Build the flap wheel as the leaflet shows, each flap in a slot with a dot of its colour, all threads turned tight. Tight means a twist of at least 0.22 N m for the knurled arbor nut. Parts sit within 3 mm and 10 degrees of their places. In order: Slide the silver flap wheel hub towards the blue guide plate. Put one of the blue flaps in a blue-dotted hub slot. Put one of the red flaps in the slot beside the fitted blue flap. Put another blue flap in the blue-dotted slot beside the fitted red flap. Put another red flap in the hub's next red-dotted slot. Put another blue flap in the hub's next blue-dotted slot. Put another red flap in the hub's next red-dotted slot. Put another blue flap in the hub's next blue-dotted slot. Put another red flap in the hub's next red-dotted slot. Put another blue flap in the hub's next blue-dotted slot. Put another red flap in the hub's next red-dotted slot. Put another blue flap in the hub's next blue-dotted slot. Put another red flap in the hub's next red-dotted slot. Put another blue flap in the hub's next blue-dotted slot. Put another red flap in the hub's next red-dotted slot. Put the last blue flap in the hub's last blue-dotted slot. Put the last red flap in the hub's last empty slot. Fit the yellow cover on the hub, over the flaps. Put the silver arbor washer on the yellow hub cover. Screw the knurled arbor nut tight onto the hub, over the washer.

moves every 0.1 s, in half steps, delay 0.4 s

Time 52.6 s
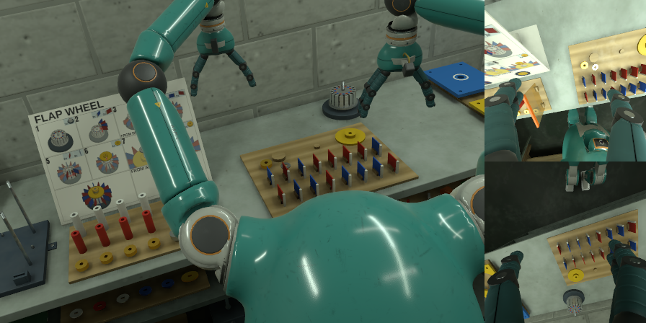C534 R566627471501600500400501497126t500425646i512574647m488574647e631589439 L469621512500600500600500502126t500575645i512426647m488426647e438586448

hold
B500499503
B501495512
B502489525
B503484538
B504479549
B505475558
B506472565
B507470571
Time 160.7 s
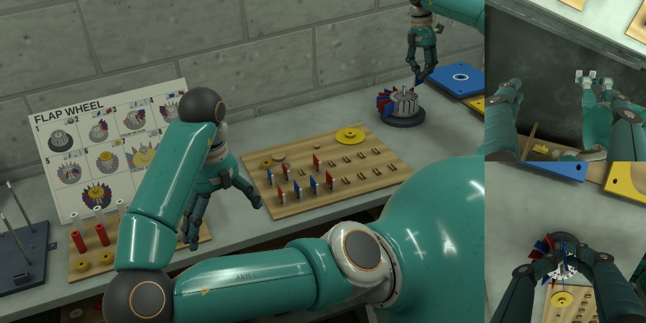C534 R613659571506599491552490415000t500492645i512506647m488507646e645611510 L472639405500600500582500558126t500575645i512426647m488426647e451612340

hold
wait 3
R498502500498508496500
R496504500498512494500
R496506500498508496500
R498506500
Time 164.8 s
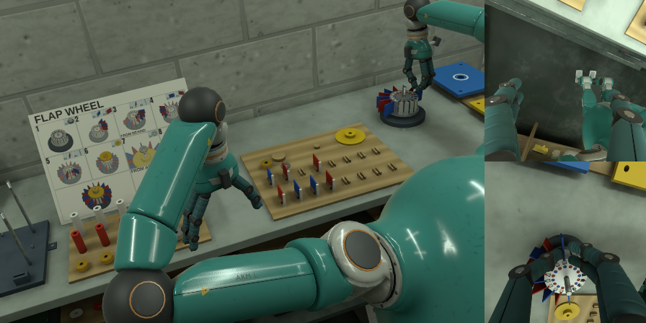C534 R610666570508599490549488414008t500487646i512512647m488512646e645614511 L472639405500600500582500558126t500575645i512426647m488426647e451612340

R391494418500452500500m500501500
R391498418498452502500
R391500418498450502500e445482509
R391500418498450502500e438480506
R391498418498452502500e428484506
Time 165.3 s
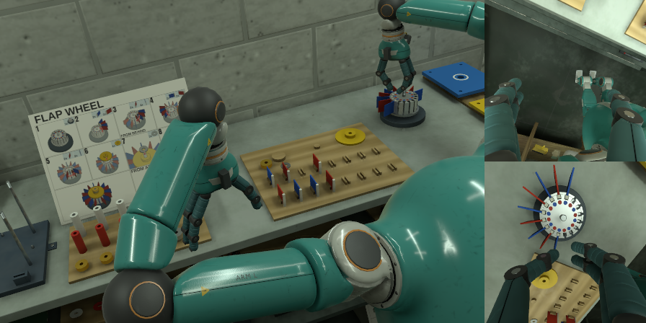C534 R587658551510599495577489437018t500482646i512517646m488516646e642608510 L472639405500600500582500558126t500575645i512426647m488426647e451612340

R391502418498452502500e420490505
R391506418500450502500e414490501
R393516418500450502500e408492497
R396532420498452502500
R402546426498456502500
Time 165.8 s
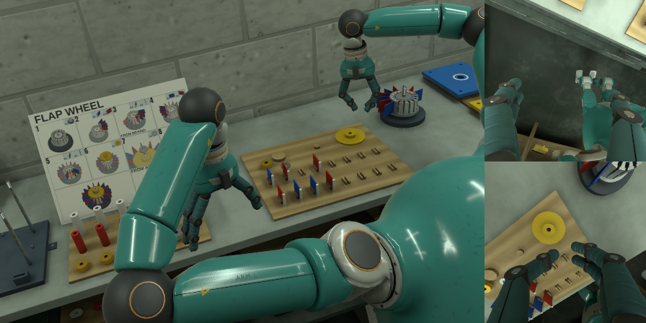C534 R558658529511599499597489479018t500482646i512517646m488517646e626604512 L472639405500600500582500558126t500575645i512426647m488426647e451612340

R425554444498468502500
R450550463500478502500
R477536481500488502500
R492522494
hold
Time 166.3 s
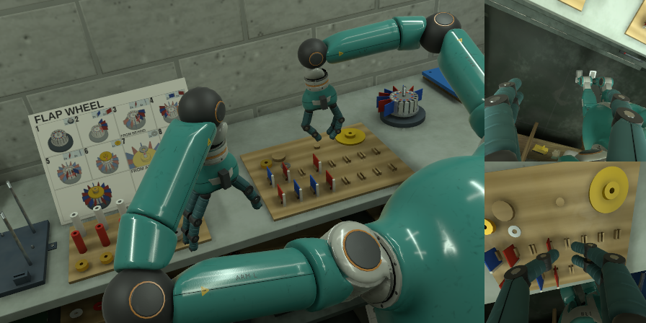C534 R530666508510599503597489522018t500482646i512517646m488517646e601604512 L472639405500600500582500558126t500575645i512426647m488426647e451612340

hold
hold
hold
hold
hold
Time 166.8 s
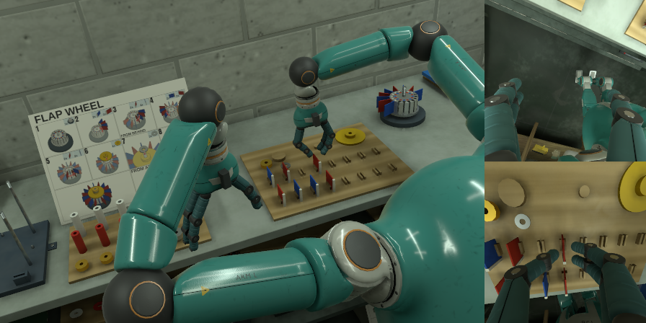C534 R526673504509600503595490529018t500482646i512517646m488517646e594608511 L472639405500600500582500558126t500575645i512426647m488426647e451612340

hold
R500512500
R500524498
R500528498
R500524500
R502518500
R500510500t500505500i500497500m500496500
Ri500496500m500495500e498496498
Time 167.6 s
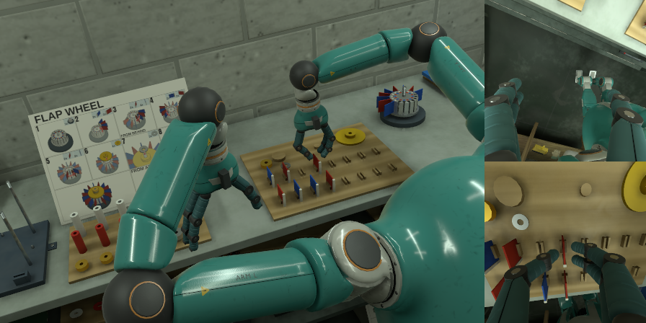C534 R526676504509600503595490529018t500482646i512517646m488517646e594609512 L472639405500600500582500558126t500575645i512426647m488426647e451612340

Rt500505500
Rt500505500i500496500m500495500
Rt500505500i500496500m500495500
Rt500505500i500496500m500495500
Rt500505500i500496500m500495500
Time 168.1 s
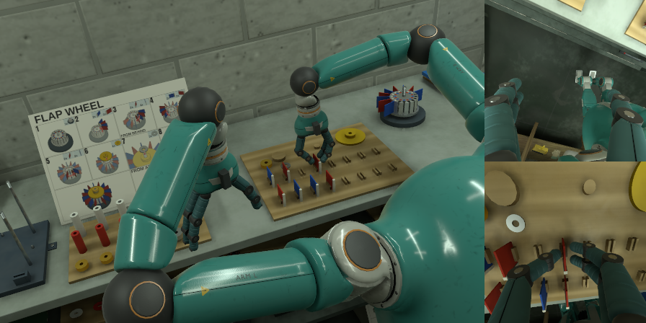C534 R526679504509600503595490529011t500486646i512514646m488514647e594610512 L472639405500600500582500558126t500575645i512426647m488426647e451612340

Rt500501500i500496501m500495500
Rt500501499i500501500m500499499
Rt500506497i500498498m500496498
Rt500510495i500495497m500494497
Rt500512495i500492497m500492497
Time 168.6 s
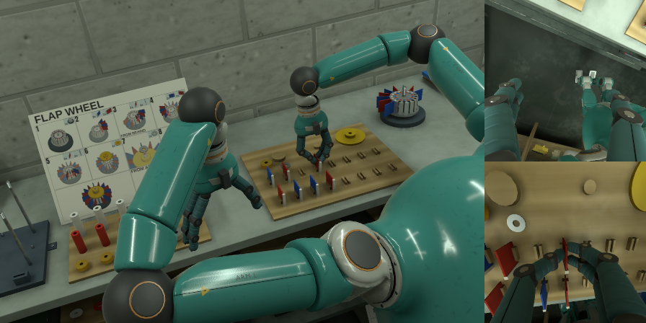C534 R526679504509600503595490529000t500492646i512510647m488508647e594610512 L472639405500600500582500558126t500575645i512426647m488426647e451612340

Rm500491496
R500492500
R502480500
R502458500
R504442502500502500500
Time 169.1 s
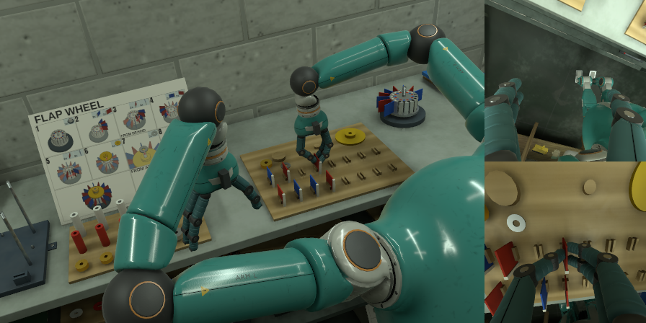C534 R526679504509600503595490529000t500493645i512509646m488508647e594610512 L472639405500600500582500558126t500575645i512426647m488426647e451612340

R517432513500510500500
R539430526500522498500
R567430546500536498500e568470500
R593436563500550500500e590474501
R608454572498558500500e602486502
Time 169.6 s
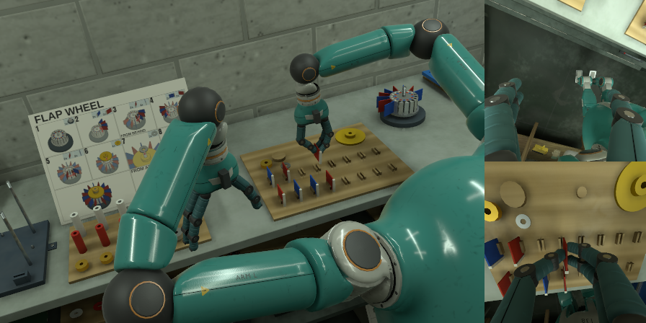C534 R526669504509600503596490528000t500493645i512509646m488508647e595607511 L472639405500600500582500558126t500575645i512426647m488426647e451612340

R614474577498562500500
R614490579500562498500
R614498579500562498500
R612500577500562498500
R614502577500562498500e575514486
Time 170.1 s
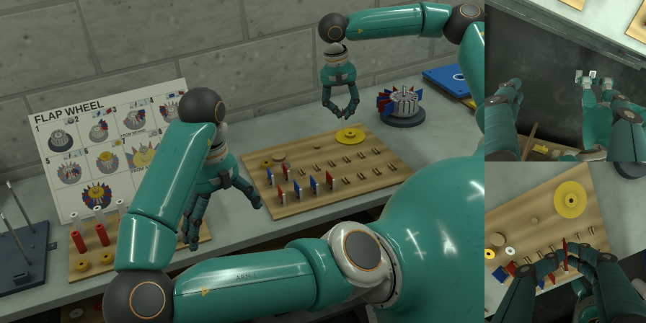C534 R549653519510600498599490486000t500493645i512509646m488508647e614600511 L472639405500600500582500558126t500575645i512426647m488426647e451612340

R614502577500562498500e565514486
R614500577500562498500e557514485
R614500577500562498500
R612502575502560498500
R604512568502556498500
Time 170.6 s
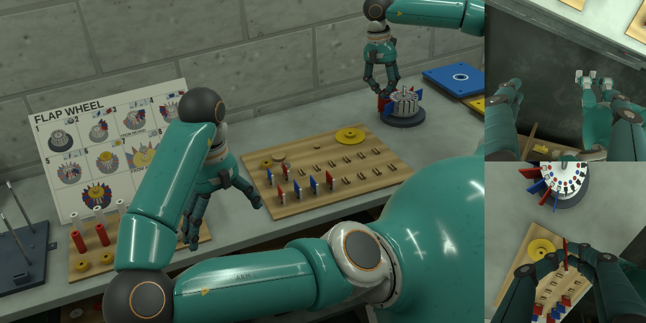C534 R579653541507599493574490434000t500493645i512509646m488508647e638604510 L472639405500600500582500558126t500575645i512426647m488426647e451612340

R591520559500548500500
R562530542500534500500
R533536524502518498500
R511528511502508498500
R504518502
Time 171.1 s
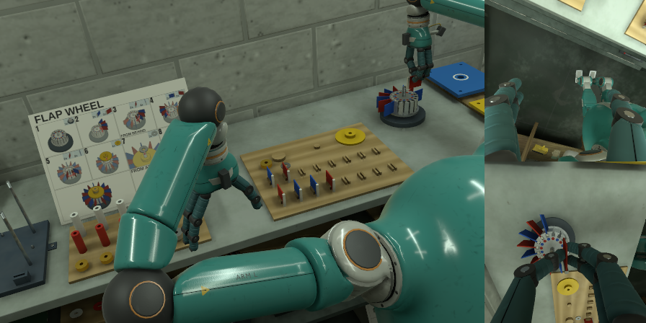C534 R608654560503599490528489404000t500493645i512509646m488508647e650609507 L472639405500600500582500558126t500575645i512426647m488426647e451611340

R500508500
hold
hold
hold
hold
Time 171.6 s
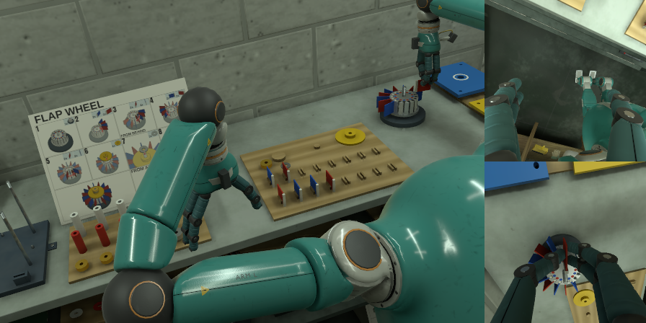C534 R615661565502599490515490402000t500493645i512509646m488508647e652612507 L472639405500600500582500558126t500575645i512426647m488426647e451611340

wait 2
R498502502498494500500
R496504502498492502500
R496504502498494500500
R500504500
R500506500
R500508500
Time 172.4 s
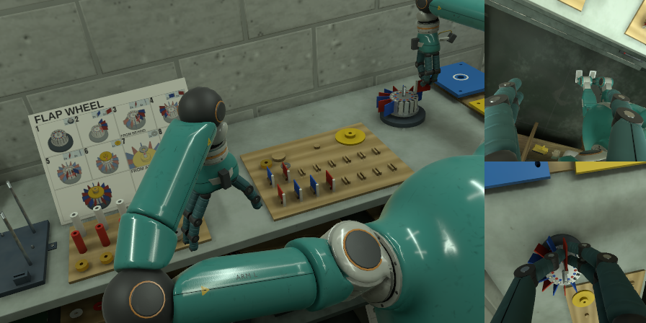C534 R614662565502599489518489402000t500493645i512509646m488508647e652612508 L472639405500600500582500558126t500575645i512426647m488426647e451611340

R500512500
R500514500
R500510500
hold
hold
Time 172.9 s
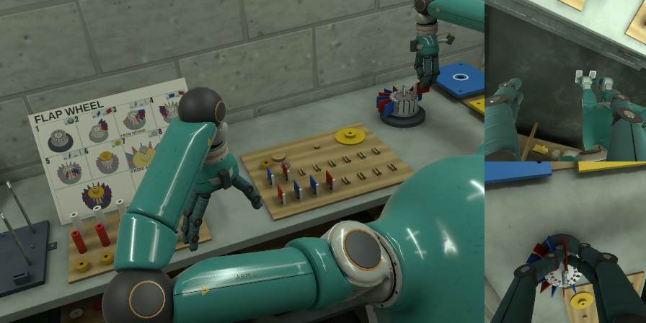C534 R614663565502599488519488403000t500493645i512509646m488508647e651612508 L472639405500600500582500558126t500575645i512426647m488426647e451611340

Rt500509495i500492496
hold
hold
R500510500
R500518500
R502522500
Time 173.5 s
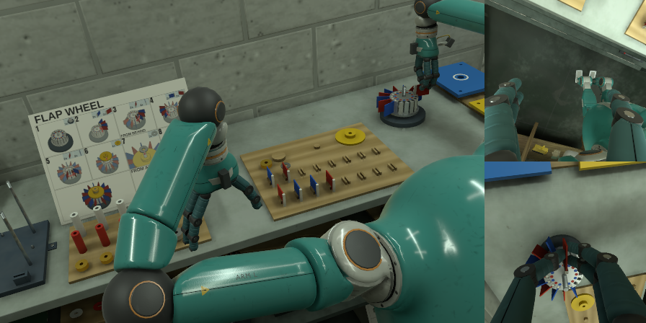C534 R614665565502599489519488403000t500493645i512509646m488508647e651613508 L472639405500600500582500558126t500575645i512426647m488426647e451611340

R500522500
R500518500
R500512500t500507497i500494498m500494498
Rt500503499i500498499m500498499
Rt500499500i500501500m500501500
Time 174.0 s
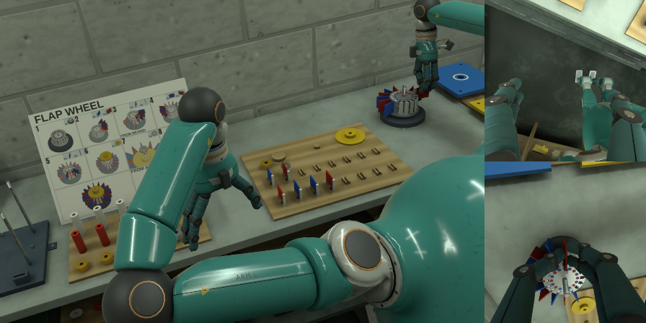C534 R614668565502599489519488403000t500493645i512508646m488507646e652614508 L472639405500600500582500558126t500575645i512426647m488426647e451611340

R500500500t500498500i500502500m500502500
Rt500497500i500503500m500503500
hold
Rt500498500i500501500m500502500
Rt500498500
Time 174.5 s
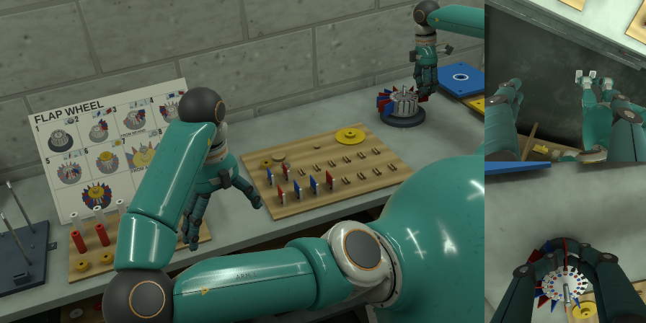C534 R614671565502599488519488403000t500492645i512509646m488508647e652614508 L472639405500600500582500558126t500575645i512426647m488426647e451611340

Rm500501500
hold
hold
R500494500i500500501
R498484498e498490496
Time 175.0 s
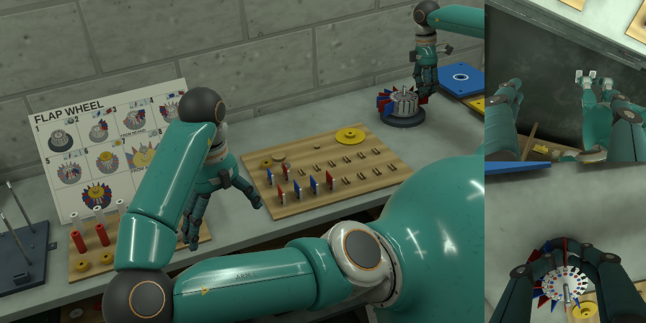C534 R614671565502599488519488403006t500488645i512512646m488511647e652614508 L472639405500600500582500558126t500575645i512426647m488426647e451611340

R489468489500494500500e496484496
R473456476500486502500t500496500i500504500m500504500
R446452455500474500500t500495500i500505500m500505500
R424456434500462500500m500505500
R405470416500452500500
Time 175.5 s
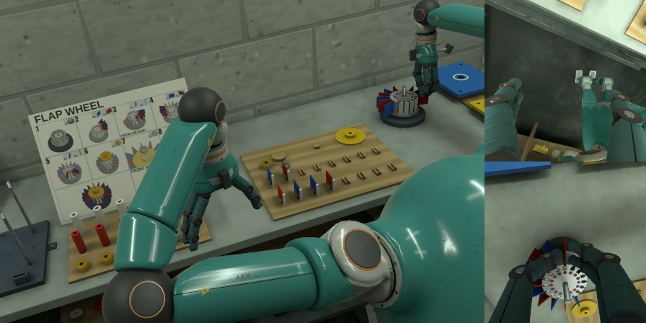C534 R614669565502599488519488403007t500487645i512512647m488512647e652614508 L472639405500600500582500558126t500575645i512426647m488426647e451612340

R399484410500448500500t500499500
R397494408498448500500e468478506
R395498408498448502500
R395500408500448502500
R397502408500448500500
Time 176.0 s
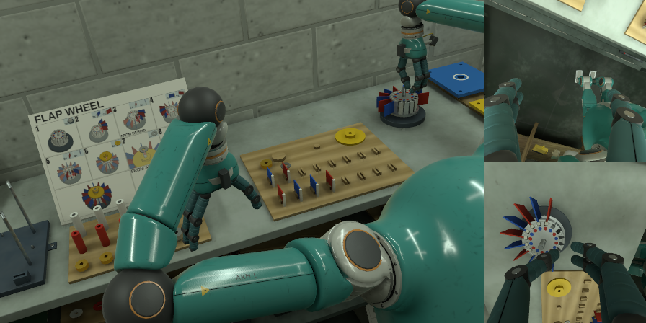C534 R598658551505599490546489412017t500483646i512517647m488517647e651610507 L472639405500600500582500558126t500575645i512426647m488426647e451612340

R395500408498448500500e423476512
R395500408498448502500e415474507
R395498406500448502500e408476503
R397500406500448502500e400482498
R397506406498448502500e394488494
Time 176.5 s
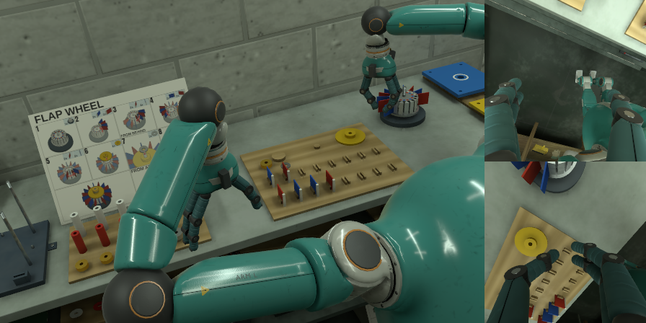C534 R571658526510599494582489444018t500482646i512517647m488517647e638604510 L472639405500600500582500558126t500575645i512426647m488426647e451612340

R399514408498448502500e391494488
R401532410500450502500e389500482
R409548417500454502500
R430554436500464502500
R452552457500476502500
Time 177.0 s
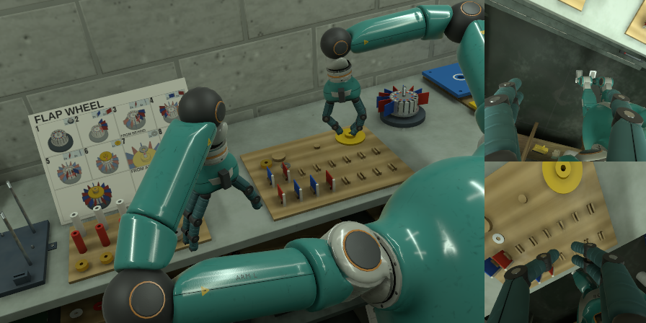C534 R543658500511599499599489490018t500482646i512517647m488517647e611599510 L472639405500600500582500558126t500575645i512426647m488426647e451612340

R475538479500488502500
R492522494
R500510500500498500500
hold
hold
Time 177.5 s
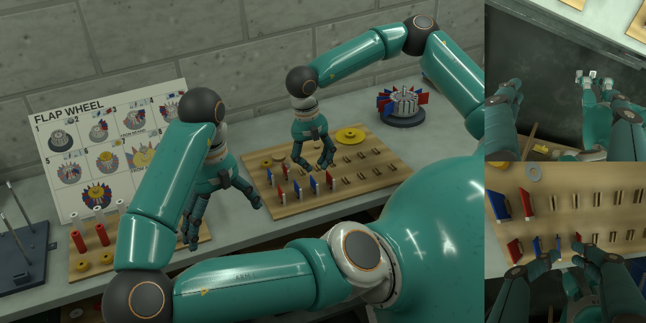C534 R522670481511599503596489527018t500482646i512517647m488517647e586602506 L472639405500600500582500558126t500575645i512426647m488426647e451612340

hold
hold
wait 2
R500512502
R500522504
R500526502
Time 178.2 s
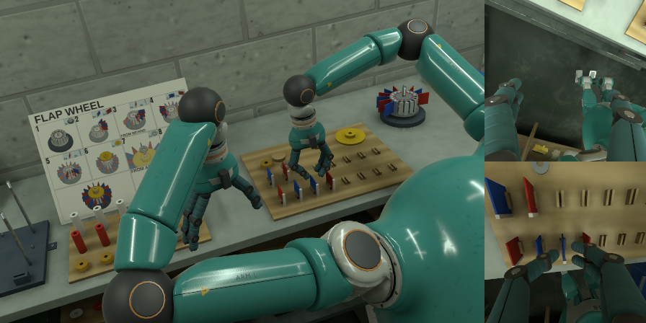C534 R521673480510599503595489530018t500482646i512517647m488517647e584604506 L472639405500600500582500558126t500575645i512426647m488426647e451612340

R500522500
R500516500
R500510500t500504500i500495500m500496500
Rt500505500i500494500m500495500
Rt500505500i500494500m500495500
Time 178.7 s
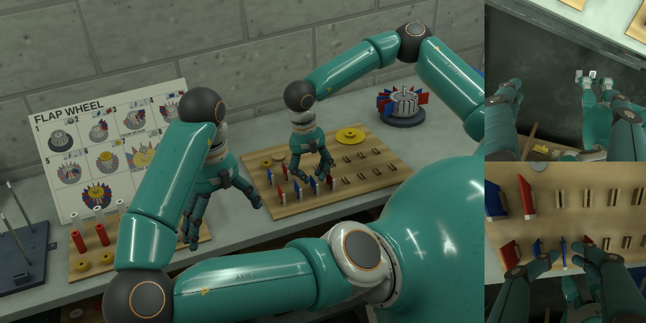C534 R521677481510599503595489530018t500482646i512517647m488517647e584606506 L472639405500600500582500558126t500575645i512426647m488426647e451612340

Rt500505500i500494500m500495500
Rt500505500i500494500m500495500
Rt500505500i500494500m500495500
Rt500505500i500495499m500495500
R500492500t500502499i500497498m500499499
